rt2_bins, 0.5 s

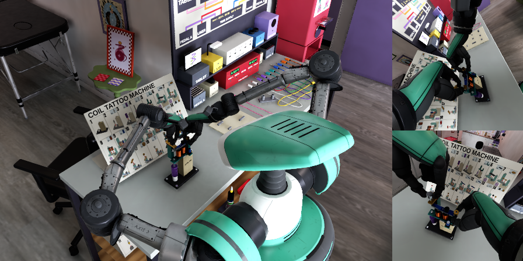R 466 -148 1061, 2 44 -90, 100 4 4, 3, tips 16 34 125, 16 59 126, 7 45 63, -10 43 56, -22 42 51. L 464 -73 1116, 0 -3 -100, -32 95 -3, 4, tips 15 -34 124, 16 -59 126, 6 -46 63, -11 -43 56, -22 -42 51. Base. Camera -223 566 1950, 51 -56 -65, -74 -67 0

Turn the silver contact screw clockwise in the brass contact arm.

0 128 128 128 128 128 128 255 128 128 128 128 128 128 128 128 128 128 128 128 128 128 128 128 128 133 128 128 128 255 128 128 128 128 128 128 128 128 128 128 128 128 128 128 128 128 128 128
